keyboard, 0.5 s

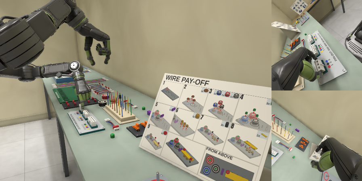R -137 96 845, 1 100 1, 90 -1 43, 20, tips 15 22 124, 15 71 125, 7 44 74, -10 40 66, -21 40 59. L -314 374 1208, 1 100 0, -43 0 90, 23, tips 15 -20 124, 16 -71 125, 6 -45 63, -10 -43 56, -22 -42 51. Base. Camera 424, -1 24 97, 100 5 0

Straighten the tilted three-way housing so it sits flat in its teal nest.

R> x1 L> f8 x15
